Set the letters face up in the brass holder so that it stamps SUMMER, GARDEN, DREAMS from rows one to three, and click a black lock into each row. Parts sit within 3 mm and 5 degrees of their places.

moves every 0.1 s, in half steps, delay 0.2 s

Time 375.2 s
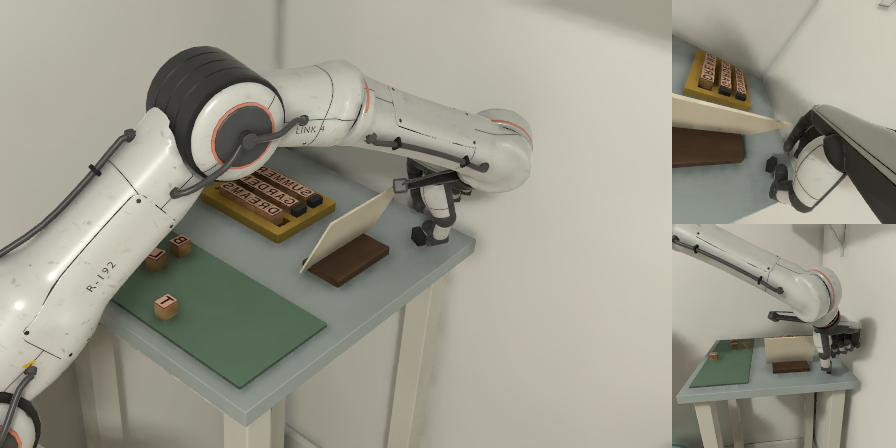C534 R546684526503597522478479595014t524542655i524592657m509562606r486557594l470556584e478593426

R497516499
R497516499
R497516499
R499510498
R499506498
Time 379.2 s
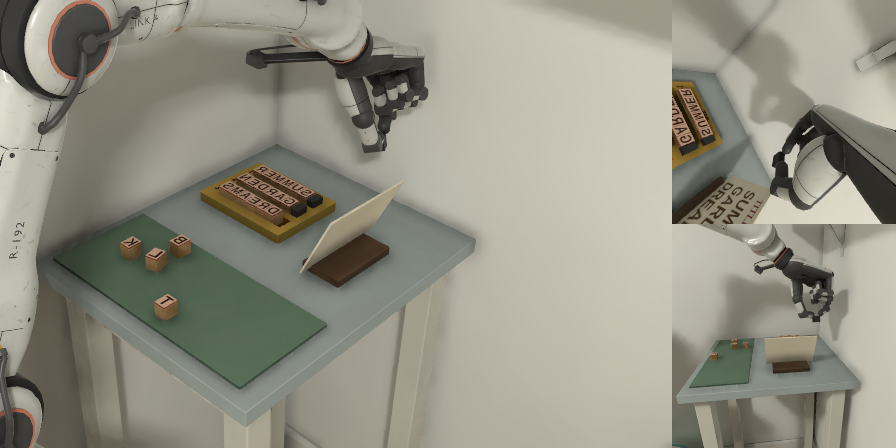C534 R527653532534594500532489594007t525547654i525586657m509564589r486560580l469559573e444570416

R442514493511526504500
R439522490513526505500
R438526489516524506500
R441532487516522506500
R444538488516520506500
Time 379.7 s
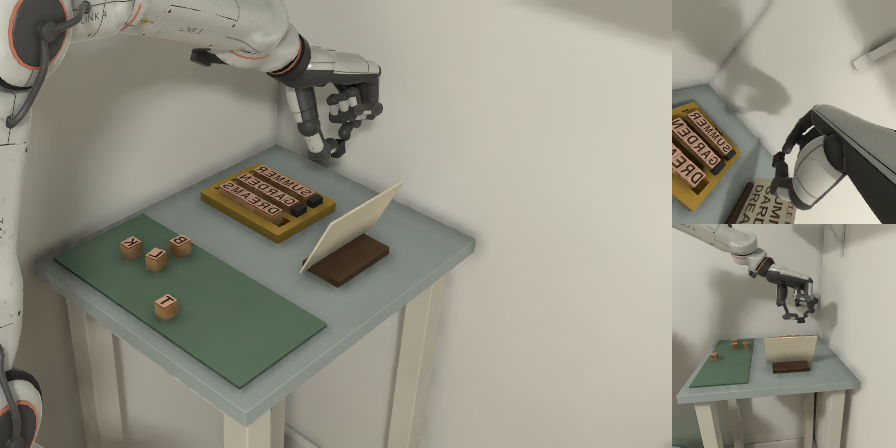C534 R511657531530595502554481582007t525547654i525586657m509564589r486560580l469559573e436567412

R449546488518518505500
R452552486518516505500
R462556489512512503500
R472556491510508502500
R482552495508506503500
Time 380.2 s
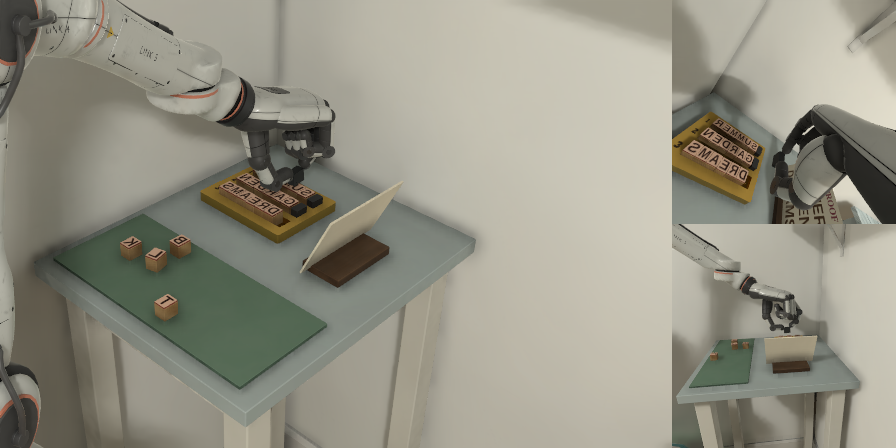C534 R496670528527596512568472568007t525547654i525586657m509564589r486560580l469559573e432566409

R491540495
R498526496
R501514497
R501504497t499503499i501495498m500500499r500501499
hold
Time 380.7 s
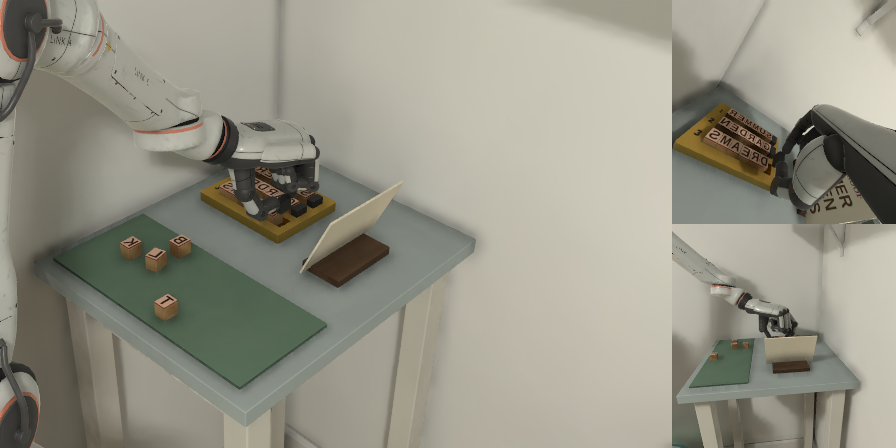C534 R493681528526595515571470564007t525546654i525586657m509564589r486560580l469559573e432567414

R499498498
Rt499504498i500494497
hold
hold
hold
